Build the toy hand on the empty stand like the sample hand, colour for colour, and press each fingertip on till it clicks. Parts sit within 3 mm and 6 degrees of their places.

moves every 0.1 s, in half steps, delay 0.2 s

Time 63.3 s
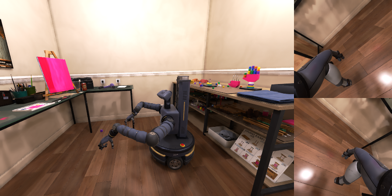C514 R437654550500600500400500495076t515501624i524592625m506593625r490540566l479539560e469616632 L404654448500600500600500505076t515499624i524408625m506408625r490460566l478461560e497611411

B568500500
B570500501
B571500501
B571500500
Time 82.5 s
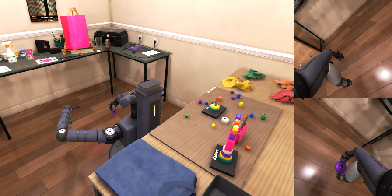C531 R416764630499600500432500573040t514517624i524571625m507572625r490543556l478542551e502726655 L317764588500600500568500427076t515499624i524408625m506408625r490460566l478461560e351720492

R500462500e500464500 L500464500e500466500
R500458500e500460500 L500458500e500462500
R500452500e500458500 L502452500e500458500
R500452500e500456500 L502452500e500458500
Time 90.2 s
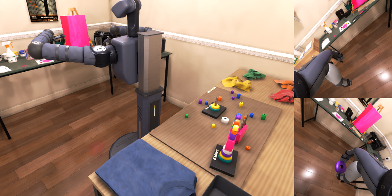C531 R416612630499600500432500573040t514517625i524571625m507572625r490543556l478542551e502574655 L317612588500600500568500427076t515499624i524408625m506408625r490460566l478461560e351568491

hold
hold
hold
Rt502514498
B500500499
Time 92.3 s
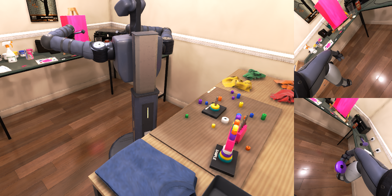C531 R456611648499600500461500592040t514517625i524571625m507572625r490543556l478542551e546574642 L348612643500600500539500408076t515499624i524408625m506408625r490460566l478461560e347568540

Rt503515498 B500500437
B500500435
B500500432
L502498498 B500500429
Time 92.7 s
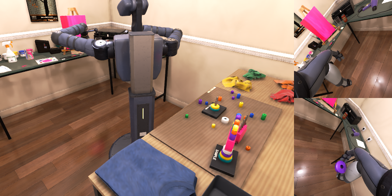C531 R481611651499600500480500598040t515517625i524571625m507572625r490543556l478542551e567574629 L374612668500600500521500402076t515499624i524408625m506408625r490460566l478461560e353568567

R502500500 B500500427
B500500425
B500500423
R500498498 B500500422
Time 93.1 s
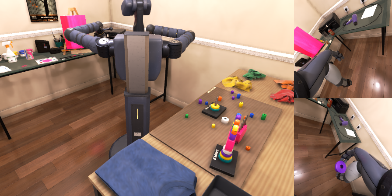C531 R509611649499600500502500600040t515517625i524571625m507572625r490543556l478542551e588574608 L409612689500600500498500400076t515499624i524408625m506408625r490460566l478461560e366568596

Rt500515497i498493499 B500500420
B500500419
B500500417
B500500416
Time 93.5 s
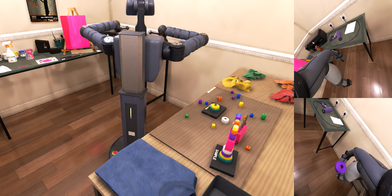C531 R539611640499600500527500596040t515517624i523571625m507572625r490543556l478542551e605574580 L451612703500600500474500404076t515499624i524408625m506408625r490460566l478461560e387568624

B500500415
B500500415
B500500414
Rt501515497i499492498m499493498 B500500414
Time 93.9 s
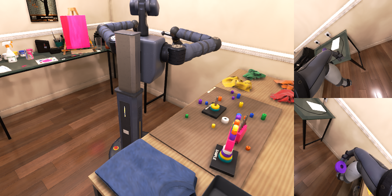C531 R567611623499600501551500586040t514517624i523571625m507572625r490543556l478542551e615574548 L499612706500600500449500414076t515499624i524408625m506408625r490460566l478461560e416568646

R500500498 B500500414
B500500414
Rt501516497 B500500415
B500500415
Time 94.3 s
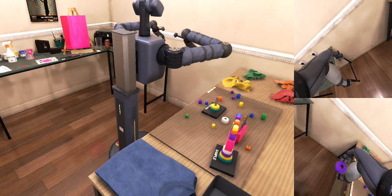C531 R590611598500600501572500570040t514517624i523571625m506572625r490543556l478542551e617574513 L546612697500600500428500430076t515499624i524408625m506408625r490460566l478461560e450568661

B500500416
B500500417
B500500418
B500500419
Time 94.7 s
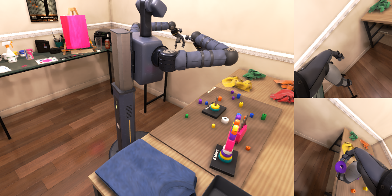C531 R605611569500600501587500549040t514517624i523571625m506572625r490543556l478542551e609574480 L588612676500600500413500451076t515499624i524408625m506408625r490460566l478461560e486568665

B500500420
B500500422
B500500425
B500500427
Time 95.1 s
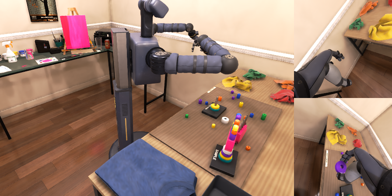C531 R612611538500600501597500526040t514517624i523571625m506572625r490543556l478542551e594574451 L622612646500600500403500474076t515499624i524408625m506408625r490460566l478461560e521568661

B500500429
B500500431
B500500433
B500500436
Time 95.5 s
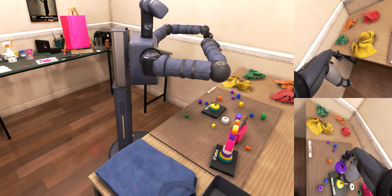C531 R611611510500600501600500504040t514517624i523571625m506572625r490543556l478542551e575574429 L645612613500600500400500496076t515499624i524408625m506408625r490460566l478461560e550568650

B500500439
R500498502 B500500442
L500500502 B500500445
B500500448
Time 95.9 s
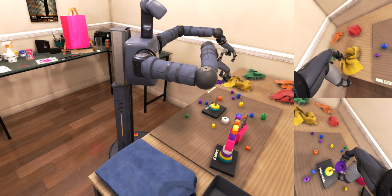C531 R606611487500600501599500485040t514517624i523571625m506572625r490543556l478542551e555574414 L659612581500600500401500515076t515499624i524408625m506408625r490460566l478461560e572568636

B500500452
B500500455
B500500458
R500500502t500516497 B500500462
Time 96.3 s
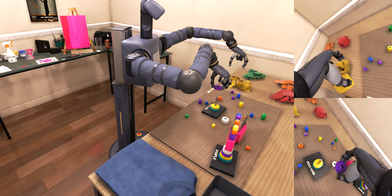C531 R599611469501600501595500470040t514517624i523571625m506572625r490543556l478542551e537574405 L666612554500600500405500530076t515499624i524408625m506408625r490460566l478461560e588568622

L500500502 B500500466
B500500470
B500500473
B500500477
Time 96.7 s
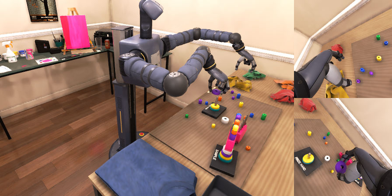C531 R592611458501600501592500460039t513517624i523571625m506572625r490543556l478542551e524574400 L668612535500600500408500540076t515499624i524408625m506408625r490460566l478461560e598568610

L500498502 B500500481
B500500485
R502500502 B500500489
L500500502 B500500493
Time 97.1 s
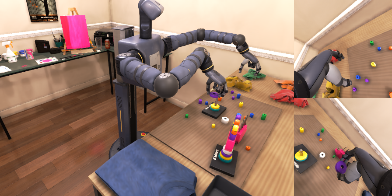C531 R588611451501600501589500454039t513517624i523571625m506572625r490543556l478542551e516574398 L668612524500600500411500546076t515499624i524408625m506408625r490460566l478461560e603568603

hold
hold
hold
R511502518
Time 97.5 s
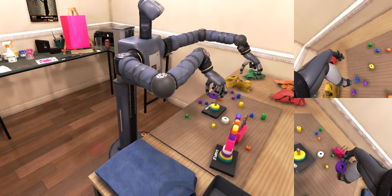C531 R587611450501600501588500453039t513517624i523571625m506572625r490543556l478542551e514574398 L668612522500600500412500547076t515499624i524408625m506408625r490460566l478461560e604568602

R523504539500502500500
R536508557498506500500
R546510573498508498500t502515498m500492498
R549512580498508498500
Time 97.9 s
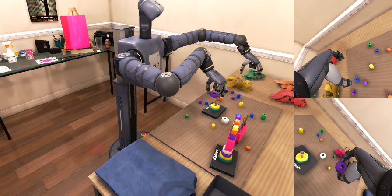C531 R592612458501600500587499451039t513517624i523571625m506572625r490543556l478542551e523574404 L668612522500600500412500547076t515499624i524408625m506408625r490460566l478461560e604568602

R549514580496508497500e570494574
R547520580497508495500
R545528575499508496500t502517497
R541544566498508498500
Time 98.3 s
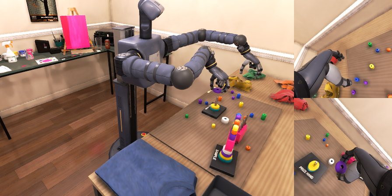C531 R603616476503600498584497446040t513517624i523571625m506572625r490543556l478542551e539574420 L668612522500600500412500547076t515499624i524408625m506408625r490460566l478461560e604568602

R535552555498508498500t502518497i500491498m500492498 L500500498
R522552536t502521496i499490498m500491497
R509544516500502498500t502523496i499489498m500490497e507518516
R501528504
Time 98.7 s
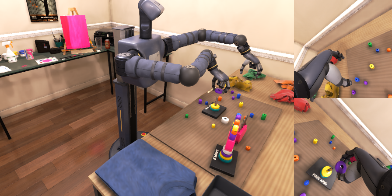C531 R610627488503600497581495442039t513517624i524571625m506572625r490543556l478542551e547580434 L668612522500600500412500547076t515499624i524408625m506408625r490460566l478461560e604568602

R500514500t502522496
R500506500t502520496i499490498
R500504500t502517497i499492498m500492498
Rt502515497m500493498
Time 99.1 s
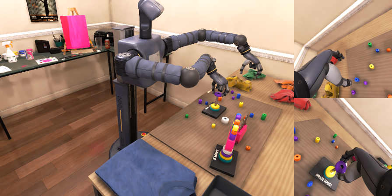C531 R611631488504600497581495441039t513517624i524571625m506572625r490543556l478542551e547581435 L668612522500600500412500547076t515499624i524408625m506408625r490460566l478461560e604568602

Rt502514498i499493499
Rt501511499i499494499m500495499
Rt501511499i499495499
hold
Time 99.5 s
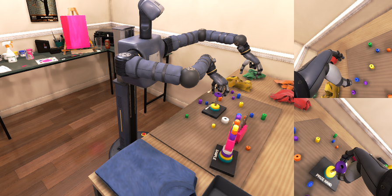C531 R611631488504600497581495441040t514517624i524571626m507572625r490543556l478542551e547582435 L668612522500600500412500547076t515499624i524408625m506408625r490460566l478461560e604568602

hold
R498498500
R496498499
hold
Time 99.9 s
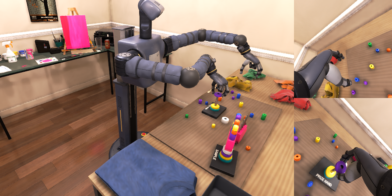C531 R611631488504600497581495441040t514516625i523571625m507572625r490543556l478542551e547582435 L668612522500600500412500547076t515499624i524408625m506408625r490460566l478461560e604568602

hold
R500500500
hold
R500504500
R502508502498500498500
R501510504
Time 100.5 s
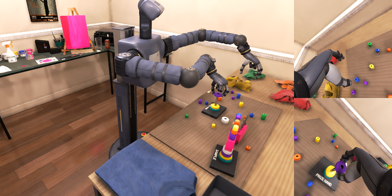C531 R610631488504600497581495441040t514516625i523571625m507572625r490543556l478542551e547582434 L668612522500600500412500547076t515499624i524408625m506408625r490460566l478461560e604568602

R500510502
R498510500
R498510498
R500510500
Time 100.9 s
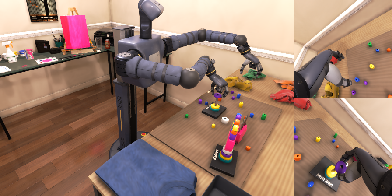C531 R610634489505600496581494441040t514516625i523571625m507572625r490543556l478542551e547583435 L668612522500600500412500547076t515499624i524408625m506408625r490460566l478461560e604568602

R500508500
R500506500
hold
hold
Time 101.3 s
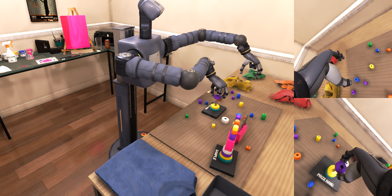C531 R611636489505600496581494441040t514517625i523571625m507572625r490543556l478542551e547584435 L668612522500600500412500547076t515499624i524408625m506408625r490460566l478461560e604568602

hold
R500516500
R500532500e498530502
R498544500e496544501
R498548500e494544501
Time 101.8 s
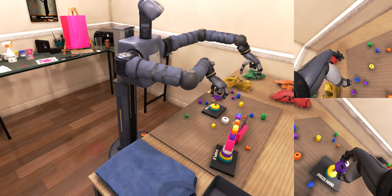C531 R611638489505600496581494441040t514517625i523571625m507572625r490543556l478542551e547587435 L668612522500600500412500547076t515499624i524408625m506408625r490460566l478461560e604568602

R500544500e493544503
R500536500e491544503
R500520500e494528501
Re498512502
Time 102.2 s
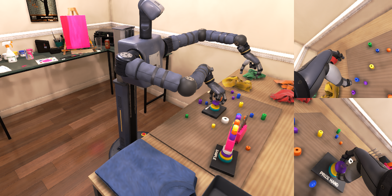C531 R611648489505600496581494441040t514517625i524571625m507572625r490543556l478542551e545597436 L668612522500600500412500547076t515499624i524408625m506408625r490460566l478461560e604568602

hold
hold
Rt501506499i500497499m500497499
R500498500t501500500i500500501m500499500
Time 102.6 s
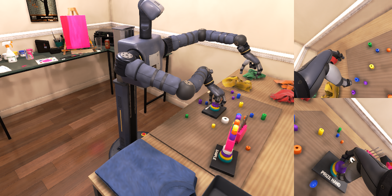C531 R611650489505600496581494441040t514517625i524571625m507572625r490543556l478542551e545599436 L668612522500600500412500547076t515499624i524408625m506408625r490460566l478461560e604568602

Rt500498500i500502500m500502500
R500494500t500498500i500503500m500503500
R498476500t500497500i500504500m500504500
R499458496500496500500t500493500i500509500m500509500r500499502l500499501
R504452480500486500500t500488500i500515500m500515500r500500504l501497503
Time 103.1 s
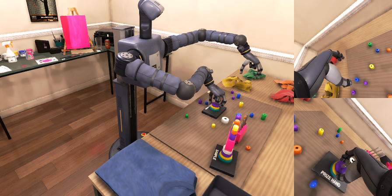C531 R611648489505600496581494441045t514514625i524574626m507574626r490543556l478542551e545598436 L668612522500600500412500547076t515499624i524408625m506408625r490460566l478461560e604568602

R506454465500476500500t501492500m500512500r500499504l500499504e482468452
R509466453500470500500r500497504l500499503e472470440
R510482445502468500500r500497504l501499506
R513498441502468500500r500500503
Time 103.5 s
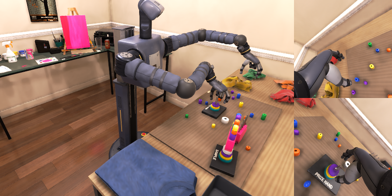C531 R612638483506600497588494452069t514504625i524588626m507588626r490542560l478540554e542592427 L668612522500600500412500547076t515499624i524408625m506408625r490460566l478461560e604568602

R513510441500468500500r500501504
R512522445500468500500r500500502
R511532451500468500500r500500502
R508540457500468500500r500499501
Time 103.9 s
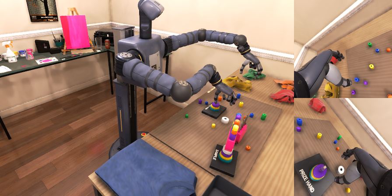C531 R615639471506600498597494476070t515504625i524589626m507589626r490541564l479539559e533592415 L668612522500600500412500547076t515499624i524408625m506408625r490460566l478461560e604568602

R507546463500470500500r500500501
R505546474500478500500e482514487
R502542488500488500500e489514494
R500528498e496512499
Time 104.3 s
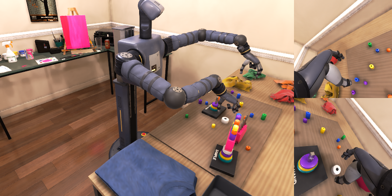C531 R617648462505600500600495499070t515504625i524589626m507589626r490540566l479539559e527595410 L668612522500600500412500547076t515499624i524408625m506408625r490460566l478461560e604568602

R500514500
R500504500500500500500
hold
hold
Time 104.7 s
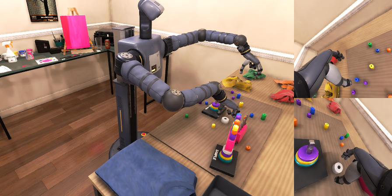C531 R617653461506600500600494502070t515504625i524589626m507589626r490540566l479539559e527597410 L668612522500600500412500547076t515499624i524408625m506408625r490460566l478461560e604569602

R498516502t500507500i500493500m500492500
R498532502t500511500i500489500m500488500
R498534502t500511500i500489500m500488500
R500524500t500510500i500489500m500487500
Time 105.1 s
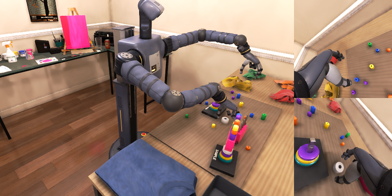C531 R616657461505600500600495502059t515509625i524583626m507583626r490540566l479539559e527599410 L668612522500600500412500547076t515499624i524408625m506408625r490460566l478461560e604569602

R500512500t500509500i500489500m500494500
Rt500509500i500494500m500494500
Rt500500499m500497499
Rt501507498i499495499m499493498r500500499l500501499
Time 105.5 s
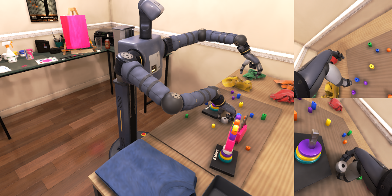C531 R617660461505600500600495502036t515520625i524571626m507572626r490540566l479539559e527601411 L668612522500600500412500547076t515499624i524408625m506408625r490460566l478461560e604568602

R500498500t501515496i499491497m499490496r500500497l500500497
R500492500t502521495i499490497m499489496l501500497
R500474500m500490497r500500497l501500497
R500454500500504500500t501521495i499491498m500489497r500500497l501501497
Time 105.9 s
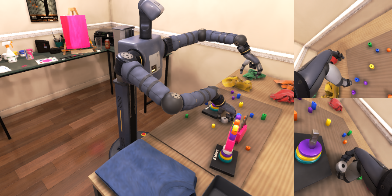C531 R617660461505600500600495502033t515521624i524569625m506569625r490540564l479539557e527601411 L668612522500600500412500547076t515499624i524408625m506408625r490460566l478461560e604569602

R499434506500516500500e512462500
R496420511500526500500r500500497l500500498
R495414517500532500500r500501497l500500498
R493418525500534502500
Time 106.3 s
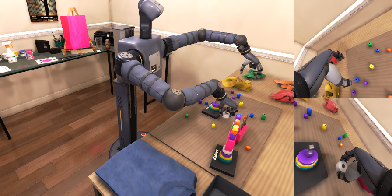C531 R616646463506600500599494491033t515521624i524568625m506569625r490540560l479540554e529594410 L668612522500600500412500547076t515499624i524408625m506408625r490460566l478461560e604568602

R493424539500532502500
R489430549500532500500r500501498l500501499e540462540
R485440560500534500500e544464551
R484454568500534500500e547472563
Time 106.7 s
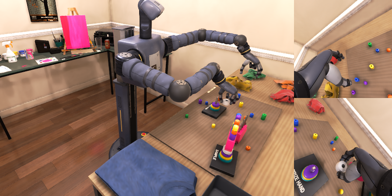C531 R614629470505600499594495466033t515521624i524568625m506569625r490541558l479540552e536586417 L668612522500600500412500547076t515499624i524408625m506408625r490460566l478461560e604568602

R483480572500530502500r499501499l500501499e545484567
R484508568500526502500e539490566
R489528547500518500500e526486547
R496534524500510500500
